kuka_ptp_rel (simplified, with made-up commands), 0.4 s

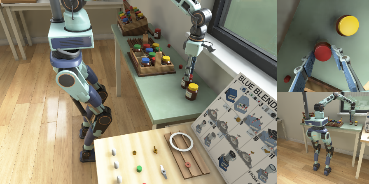R joints 17 63 -38 66 38 62 -11, 541 -376 879, 1 -1 -100, -71 -70 0, 48. Torso joints 381. Base. Camera 53 -1123 1395, 23 76 -60, 96 -26 4

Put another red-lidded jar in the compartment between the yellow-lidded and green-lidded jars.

GRIP(30.4)
